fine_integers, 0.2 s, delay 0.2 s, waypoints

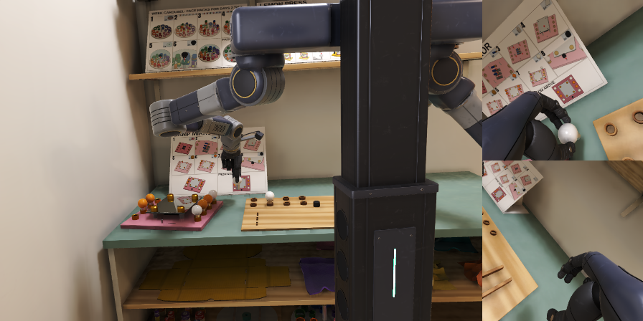R 417 -311 254, 14 4 -99, 96 26 14, 50, tips 15 14 124, 24 79 126, 6 79 125, -10 41 66, -22 39 60. L 598 245 105, 0 0 -100, -100 1 0, 26, tips 14 -24 125, 25 -65 126, 6 -65 125, -10 -42 57, -22 -42 51. Base. Camera -800 316 460, 98 -6 -20, -8 -100 -6
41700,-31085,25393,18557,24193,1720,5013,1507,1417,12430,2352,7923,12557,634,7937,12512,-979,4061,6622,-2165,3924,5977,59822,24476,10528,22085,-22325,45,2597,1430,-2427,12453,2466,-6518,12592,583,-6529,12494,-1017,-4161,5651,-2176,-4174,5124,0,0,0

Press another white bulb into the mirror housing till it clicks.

41709,-31104,25326,18578,24205,1759,5064,1513,1284,12431,2404,7957,12556,632,7941,12508,-986,4089,6632,-2151,3930,5978,61594,34368,10528,24431,-19787,-24,1148,1830,-5325,11450,2169,-4876,12046,548,-5398,12019,-1026,-4271,5597,-2110,-4069,5206,-3,26,2
